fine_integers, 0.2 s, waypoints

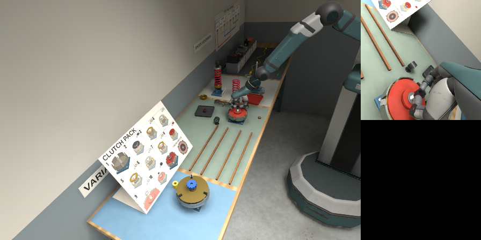R 447 -524 79, 2 -5 -100, 59 -81 5, 7, tips 18 31 107, 18 61 109, 7 45 62. Base. Camera 1379 38 809, -53 -61 -59, -68 72 -13
44661,-52381,7922,29378,9509,102,697,1848,3107,10669,1809,6070,10865,654,4538,6231,0,0,0

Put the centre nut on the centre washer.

44802,-52310,7440,29261,9563,197,0,1850,3869,10260,1966,5073,10377,657,4541,6221,3,0,-6
